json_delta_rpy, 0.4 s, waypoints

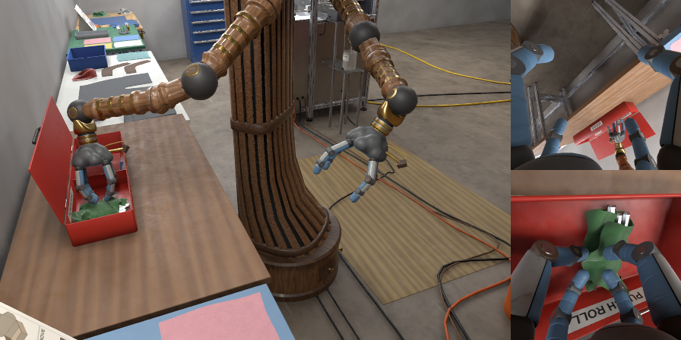R -319 -826 896, 28 -25 -93, 0 -96 26, 38, tips 0 -29 179, 29 0 179, 0 29 179, -29 0 179. L 406 -547 990, -44 -39 -81, 70 -72 -2, 160, tips 0 89 179, 90 0 179, 0 -90 179, -90 0 179. Base. Camera 643 -1505 1599, -41 76 -51, 89 46 -3

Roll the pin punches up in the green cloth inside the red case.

{"right": {"position": {"x": -1.3, "y": 1.7, "z": 8.5}, "rotation": {"roll": 0.2, "pitch": 0.2, "yaw": 0.0}, "grip": 0.23, "thumb": {"thumb_x": 0.0, "thumb_y": -3.9, "thumb_z": 0.0}, "index": {"index_x": 4.4, "index_y": 0.0, "index_z": 0.0}, "middle": {"middle_x": 0.0, "middle_y": 3.0, "middle_z": 0.0}, "ring": {"ring_x": -3.0, "ring_y": 0.0, "ring_z": 0.0}}, "left": {"position": {"x": 0.1, "y": -0.5, "z": -0.2}, "rotation": {"roll": 0.5, "pitch": -0.1, "yaw": -0.2}, "grip": 0.81, "thumb": {"thumb_x": 0.0, "thumb_y": 0.2, "thumb_z": 0.0}, "index": {"index_x": 0.6, "index_y": 0.0, "index_z": -0.6}, "middle": {"middle_x": 0.0, "middle_y": 0.5, "middle_z": -0.3}, "ring": {"ring_x": -0.1, "ring_y": 0.0, "ring_z": -0.6}}, "base": {"forward": -0.2, "left": -0.1, "turn_left": -0.1}}
